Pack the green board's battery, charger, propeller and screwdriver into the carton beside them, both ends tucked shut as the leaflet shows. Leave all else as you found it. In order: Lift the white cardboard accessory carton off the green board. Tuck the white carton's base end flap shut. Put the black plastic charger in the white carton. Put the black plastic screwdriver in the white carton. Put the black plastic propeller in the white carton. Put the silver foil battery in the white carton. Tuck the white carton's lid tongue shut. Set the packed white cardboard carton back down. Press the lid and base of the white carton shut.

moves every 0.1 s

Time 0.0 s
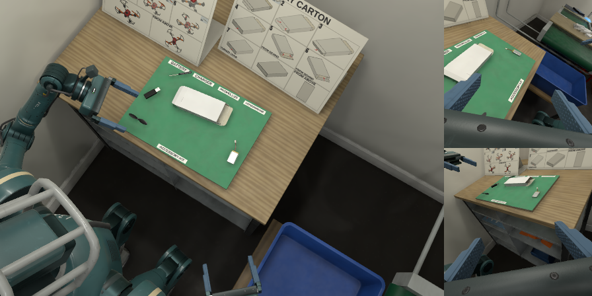C573 R506776259480538590598507519110e472805176 L438765360585546475480484403110e344793350

hold
B501499504
B502496515
B504492530
B506488544
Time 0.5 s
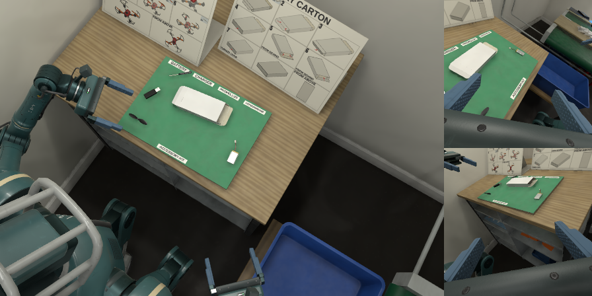C573 R508775265475538589597507525110e477805179 L434765361587546480486484402110e342793347

B508485556
B510482564
B511481569
B511481572
B510481571
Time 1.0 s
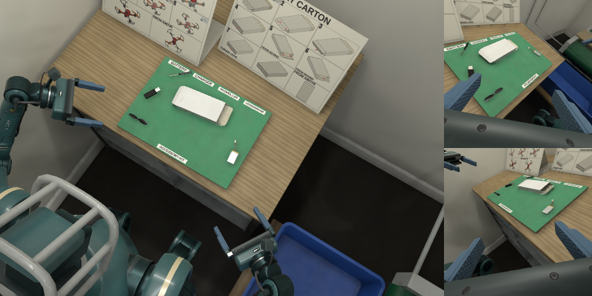C573 R511776289453538579587507548110e502805198 L416765364589546503512484402110e330793328

B509482566
B509485558
B507488547
B505491534
B503494520
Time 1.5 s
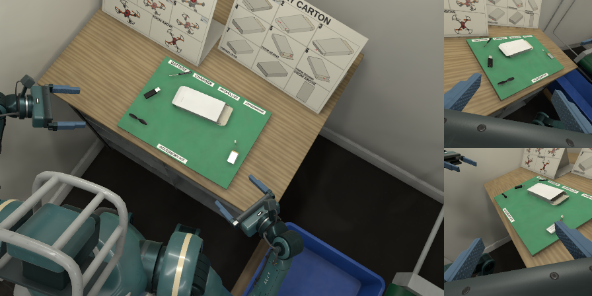C573 R510776307439538570577507563110e519805218 L402765363587546519529484406110e325793311

hold
hold
hold
hold
hold
R500499500 L500499500
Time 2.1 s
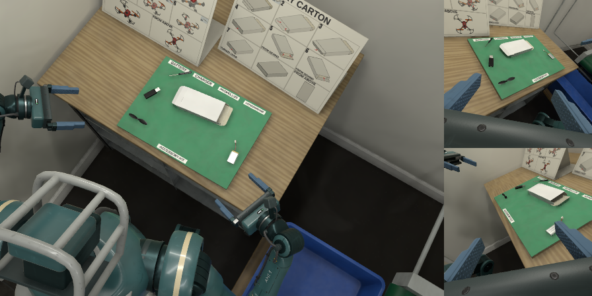C573 R510776308439538569577507564110e520805219 L402765363587546519530484406110e324793310

R500495500e500495500 L500495500e500495500
R500489500e500488500 L500489500e500489500
R500483500e500483500 L500483500e500483500
R500478500e502480501 L500478500e500479501
R500474500e504478502 L500475500e500477503
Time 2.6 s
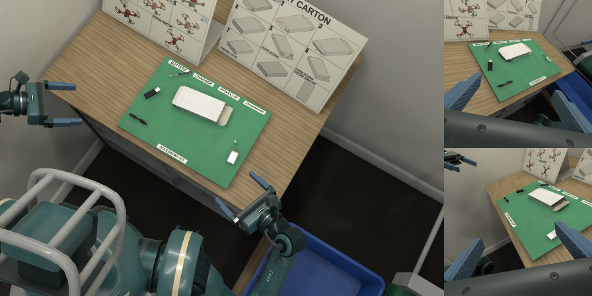C573 R510768308439538569577507564110e521798219 L402757364587546519530484406110e324786310

R500477500e502478501 L500477500e500478501
R500478500e500479500 L500478500e500478500
R500479500e499479500 L500479500e500479500
R500480500e500479500 L500479500e500479500
R500480500e500480499 L500480500e500480500
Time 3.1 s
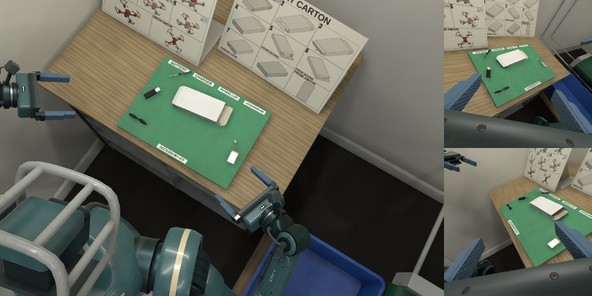C573 R510756308439538569577507564110e522786219 L402745363587546519530484406110e324774311

R500480500e500480500 L500480500e500480500
R500481500e499480500 L500481500e500480499
R500480500e499480500 L500480500e500480499
R500479500e500479500 L500479500e500479500
R500479500e500479500 L500479500e500479500
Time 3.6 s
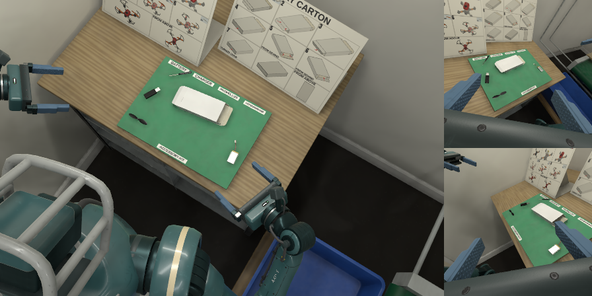C573 R510744308439538569577507564110e522775219 L402734364587546519530484406110e324763311

R500481500e499480499 L500481500e500480499
R500484500e496481498 L500484500e500482497
R500490500e495486498 L500490500e500487496
R500496500 L500496500
hold
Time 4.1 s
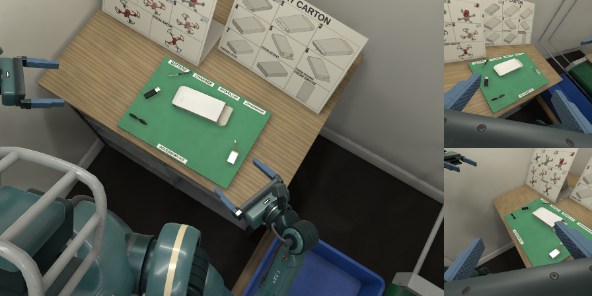C573 R510738308439538569577507564110e520767219 L402727363587546519530484406110e324755309

hold
hold
hold
R499499502499500497490 L503498500499502502476
R498500505497499494500 L507496501498505504500
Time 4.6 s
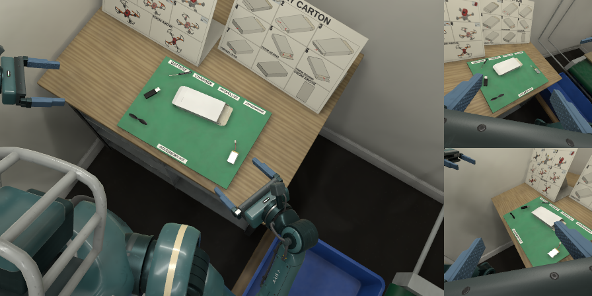C573 R510737308440541569577505564104e521766219 L403726363586548517528483405101e325754311

R496504513494497490500 L516495504496510507500
R494508522492496486500 L527497506494514510500
R491514533490496482500 L539502511493517512500
R488519539490495481500 L546508513492518513500
R488521539491496484500 L546514513493517512500
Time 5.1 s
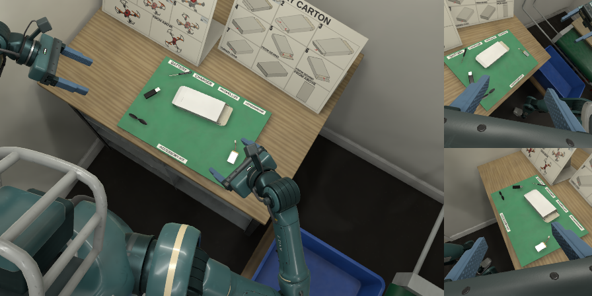C573 R505745324451568555571494570100e544751230 L422728369575565486504475403086e340743332

R489520536493497488500 L543518512493516511500
R490518530495497491500e531449531 L535518509494514509500e537479521
R493516524496498493500e517468530 L524515506496511507500e525481514
R495514521496499494500e503500533 L516513505496509505500e519483510
R494515524496498494500e494520539 L514512504496508505500e518484508
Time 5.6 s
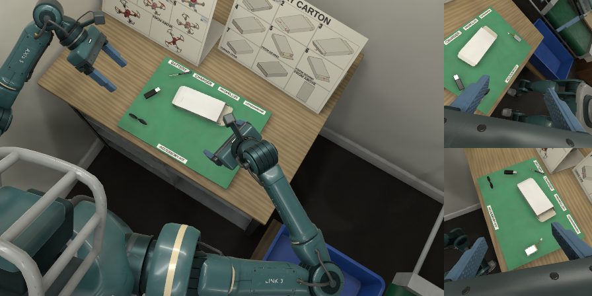C573 R501754338461580546567490574100e557733248 L437736373558572463486464408086e358732343

R491522532495497493500e486528550 L510510503497507504500e514487506
R488527538494496491500e479529558 L506507501498505503500e510491504
R485530542492495489500 L502504501e503495502
R485533545491495488500 Le501498501
R485535546491494488500 L500500500500500500500
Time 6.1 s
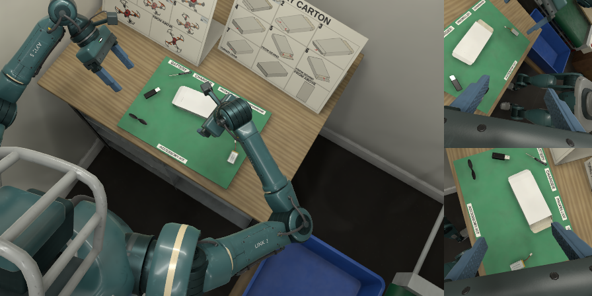C573 R494770360474592530558489581100e544746279 L439739373553574458482461410086e363728345

R486536544490494488500
R487537542488493487500 L500501500
R488536539487492486500
R491532531487492486500
R494526522488493488500
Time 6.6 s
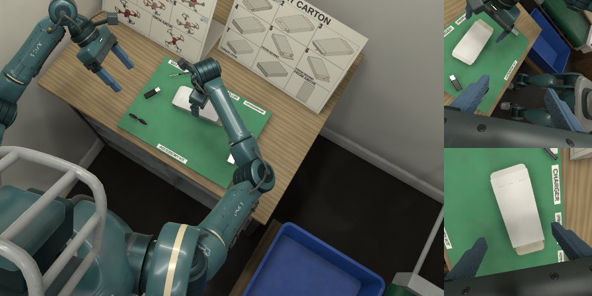C573 R488789380497600505543497590100e523744307 L439739373553574458482461410086e363728345

R497517512492495491500
R498510505495497495500
hold
hold
R500500500500500500500
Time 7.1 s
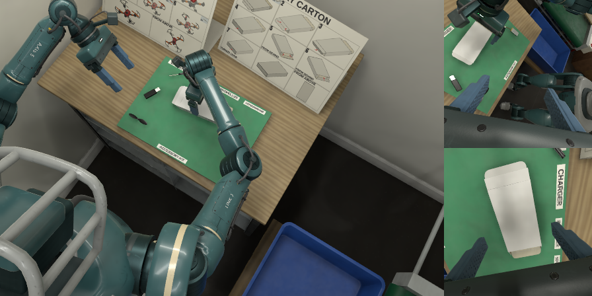C573 R488792383503600499540500592100e514741314 L439739373553574458482461410086e363728345

hold
hold
R499502501500500500497
R497505502
R493509503500500500497
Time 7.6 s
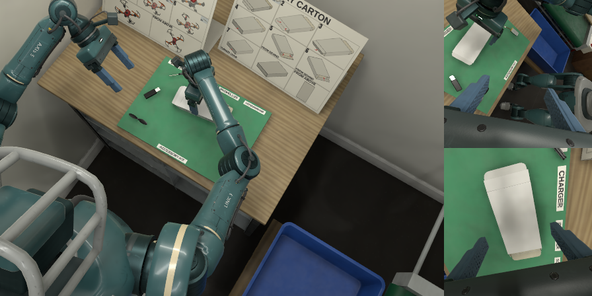C573 R487794383504600498540500592094e513741314 L439739373553574458482461410086e363728345

R490512504
R489516504500500500497
R490519505
R492519504500500500497
R495518502
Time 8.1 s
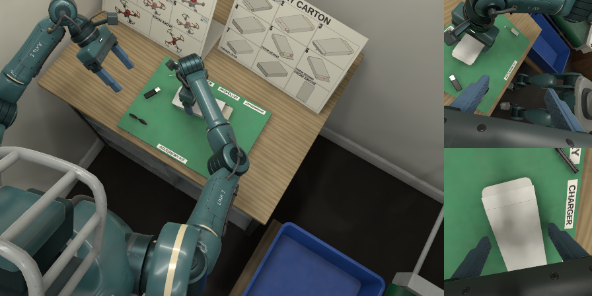C573 R482803385504600498540500592088e506742316 L439739373553574458482461410086e363728345

R498515501500500500497
R500512500
R500508500501500500497
R500505499
hold
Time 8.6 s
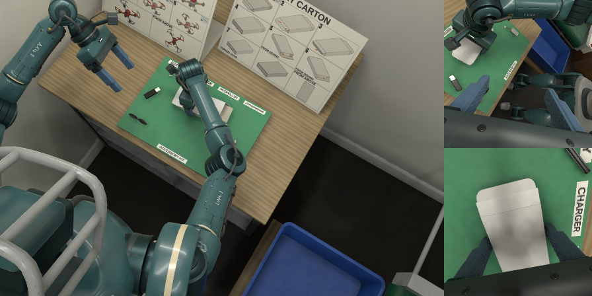C573 R482808385504600499540500592082e505744316 L439739373553574458482461410086e363728345

hold
R500499501500500500497
R500499501500500500496
R500500500500500500497
hold
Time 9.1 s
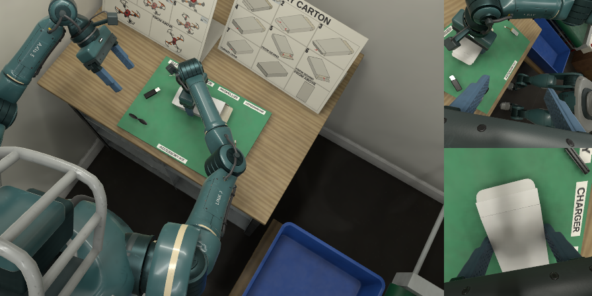C573 R482808385504600499540500592076e505744316 L439739373553574458482461410086e363728345

R500500500500500500497
hold
hold
R500500500500500500497
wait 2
R499495500500500502500
R498489499501500506500 L501500500501501501500e498495501
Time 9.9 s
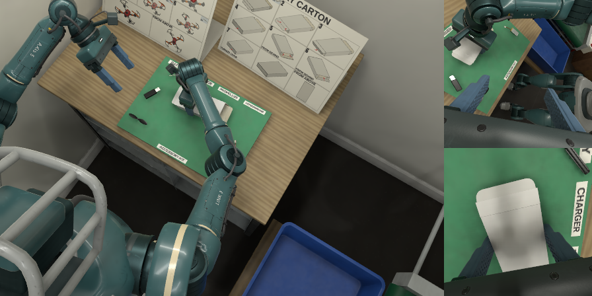C573 R481807385503600499540500592073e505744316 L439739373553574458482461410086e363728345

R496480498503501511500 L502501501502502501500e499492502
R494473496505502515500e523508486 L503501502503502501500e501492502
R491468493506502520500e525511481 L505503502503503502500
R488466489506502524500 L507505502503504502500
R487467487506503525500 L510505502504504502500
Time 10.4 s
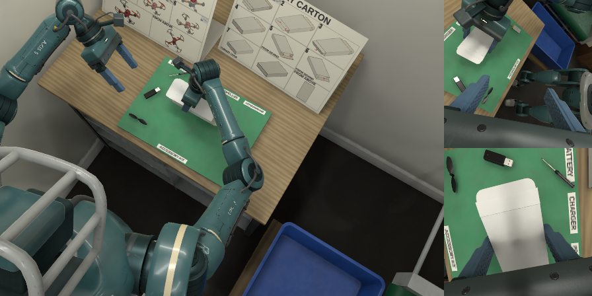C573 R477792382471595508541505591073e518748307 L441740374548577459478465409086e365724346

R485472484506503526500 L511507502504503502500
R484477482507502526500 L512509502504503502500
R484480481506502526500 L513510503504504502500
R484484481506502527500 L514511502504504502500
R485487482506501527500e499525468 L514513501504503502500
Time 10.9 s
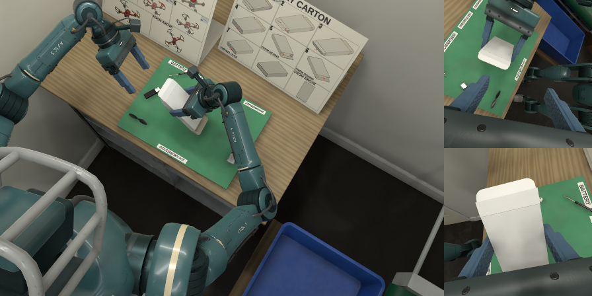C573 R468780372431569520541515590073e525759291 L448745375542582461473471408086e373722347

R488490484505501526500e493525470 L513515499503503503500
R489491488505501525500 L513516497503504503500
R492493491505501522500 L511516497503504502500
R495496494504501519500 L508515497503503501500
R497497497502501513500 L505510497502502501500
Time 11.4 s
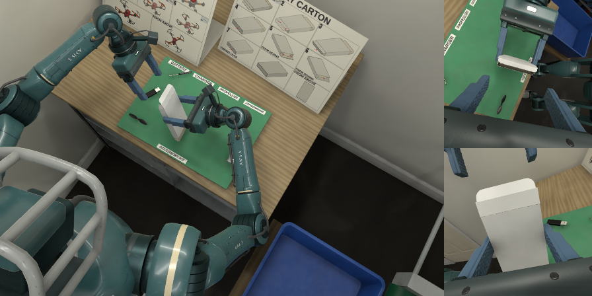C573 R463775366409531526534523591073e521770278 L454754374537586463468475409086e379724346

R499498498501501508500 L503506498
R500499499501500504500
L500501500
L500500500
hold
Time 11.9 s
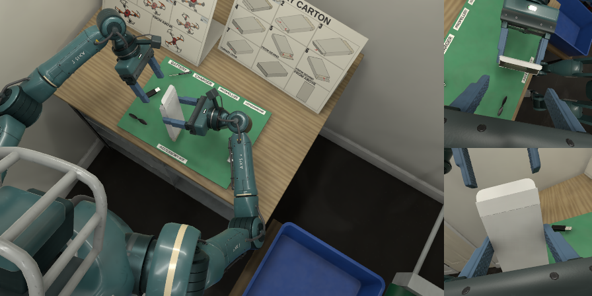C573 R463775366407524527533525591073e519771276 L455755374536586464468475409086e379724346

L501500500500500500497
L503502499501500500497
L505505497
L509510494500501500500
L512513492
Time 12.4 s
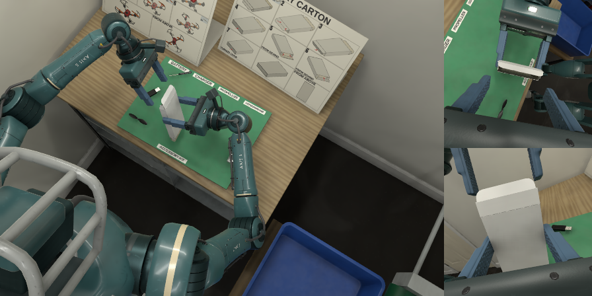C573 R462775366407524527532525591073e519771276 L458758372535586464467476409083e381725346

L512514493501501500500
L509512494
L505508496
L503505498500500500479
L502502499
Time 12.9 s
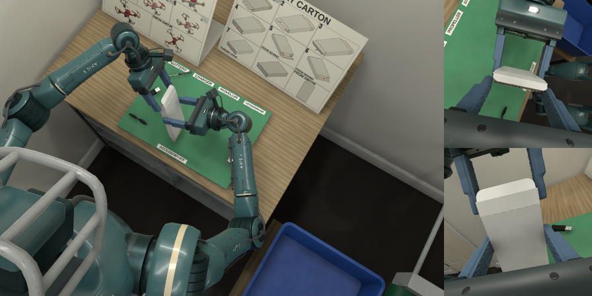C573 R462775366407524527532525591073e519771276 L462763370535587465466477409074e383728345

hold
hold
L500501500500500500480
hold
L501502499
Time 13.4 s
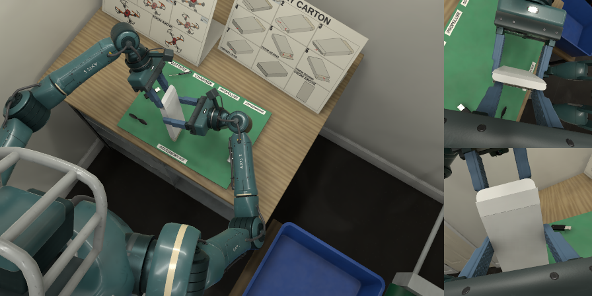C573 R463775366407524527533525591073e519771276 L462763369535587464466476409042e383728345

hold
hold
L500500501
L498496502
L495491505499498500500
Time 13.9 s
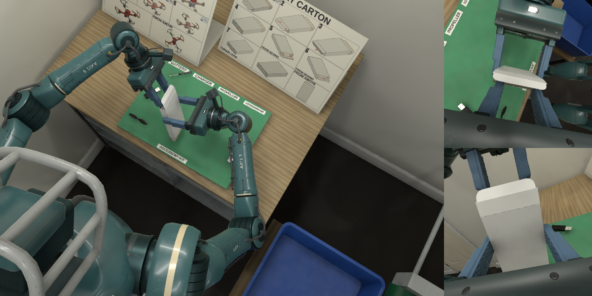C573 R462774366407524527532525591073e519771276 L461762370535587464466476409042e383728345

L493486507497494501472
L492484507494488503500
R500501500 L493485506492482505500
L495488504488476506500
L497492502485471507500
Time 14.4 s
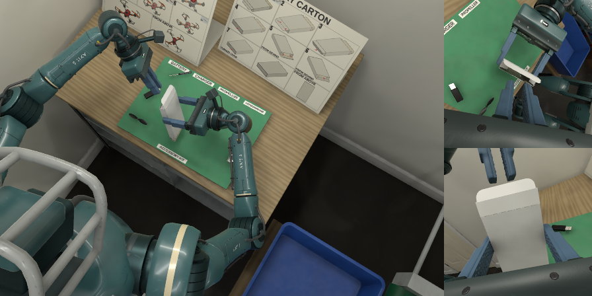C573 R462775366407524527532525591073e519771276 L458754373540584463499460408014e380725346

L498495500483469508500
L499497499482469509500
L500498498482470509500
L500499498481470508500
L501501497480471508500
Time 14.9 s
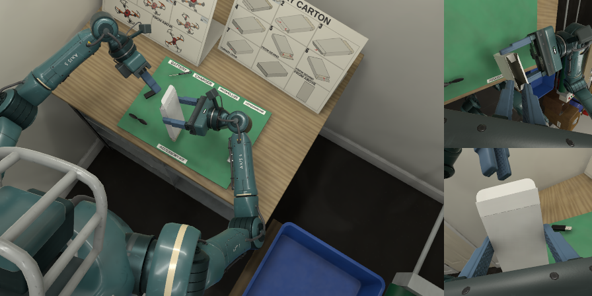C573 R462775366407524527532525591073e519771276 L458753372550577461553437443014e375728346

L502502496480472509500
L503502497482475508500
L503502498484479507500
L503502498489485505500
L502501498493491503500
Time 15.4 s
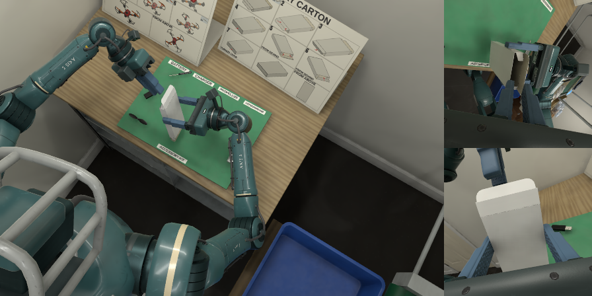C573 R462775366407524527532525591073e519771276 L459754371556573460575435486014e372731345

hold
hold
L500500501500500500500
hold
L500500500
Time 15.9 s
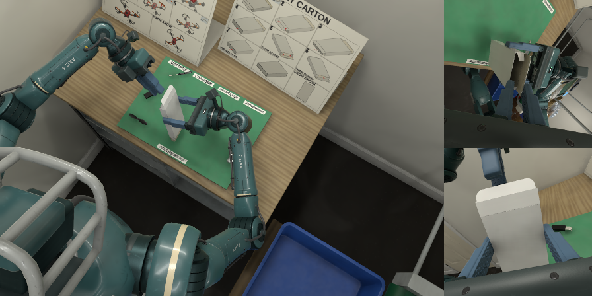C573 R462775366407524527532525591073e519771276 L459754371556572460575435489014e372731345

hold
hold
hold
hold
hold
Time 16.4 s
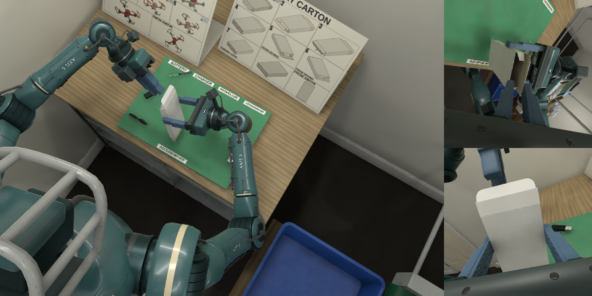C573 R462775366407524527532525591073e519771276 L459754371556572460575435489014e372731345

L506499500502501505500
L512497501503502510500
L515495501504503511500
L514497501504502510500
L509500500503501507500
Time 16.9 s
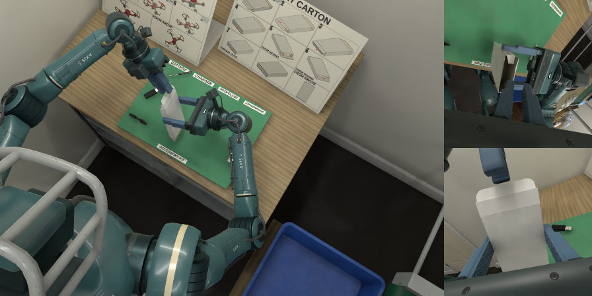C573 R462775366407524527533525591073e519771276 L465753371542582463584449483014e383723346

L504503499501501503500
L501503499
L499503499
L499504499
L498506499
